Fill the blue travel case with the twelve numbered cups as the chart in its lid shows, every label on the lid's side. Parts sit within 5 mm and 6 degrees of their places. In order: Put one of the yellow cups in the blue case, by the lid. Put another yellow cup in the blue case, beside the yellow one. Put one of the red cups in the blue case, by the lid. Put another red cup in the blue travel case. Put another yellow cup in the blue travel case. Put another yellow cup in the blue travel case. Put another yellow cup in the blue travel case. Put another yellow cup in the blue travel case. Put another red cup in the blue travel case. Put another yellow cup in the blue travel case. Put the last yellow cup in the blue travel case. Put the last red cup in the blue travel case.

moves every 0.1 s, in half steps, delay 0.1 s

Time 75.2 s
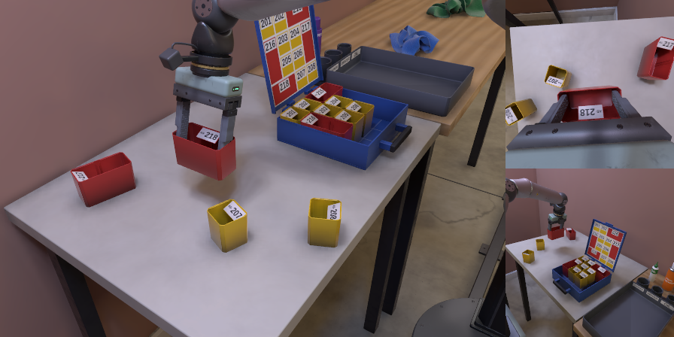C535 R479602416486595474411499546083e569522399

R616500556500440498500
R616502556502438498500
R616502556502438498500
R616502556500440498500
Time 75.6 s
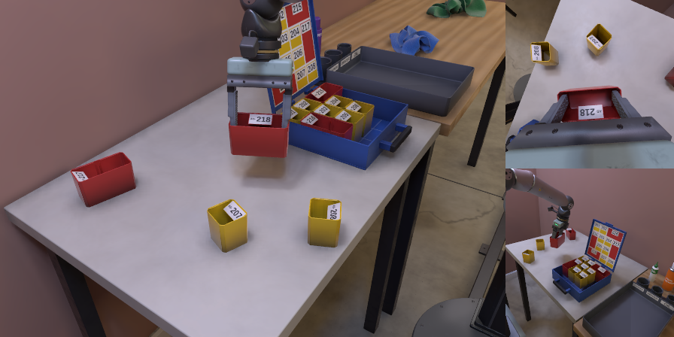C535 R504602428499596471400499502083e578510406

R616500558500440498500
R616500558500440498500
R616502558502440500500
R615504560502440500500
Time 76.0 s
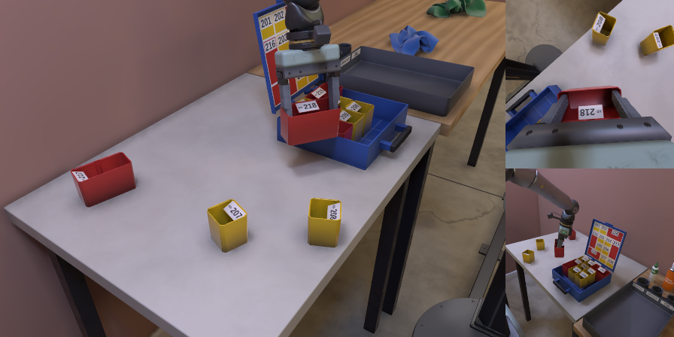C535 R530602440511596473409499458083e589502412

R615504560500440498500
R606512555500444498500
R593516549502452498500
R563514536502466498500
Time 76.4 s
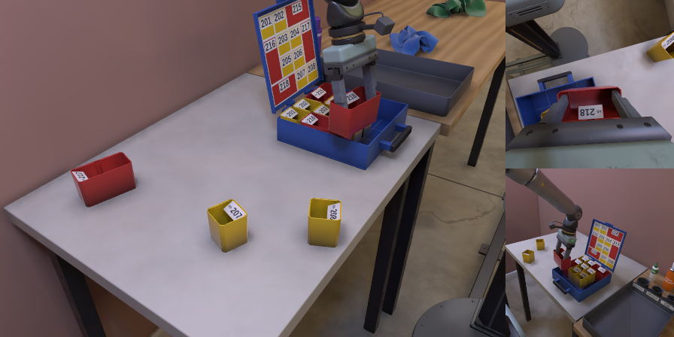C535 R553604452522596480434499425083e597497416

R537512521502480500500
R515506510502490500500
R504502503
R500500500500500498500
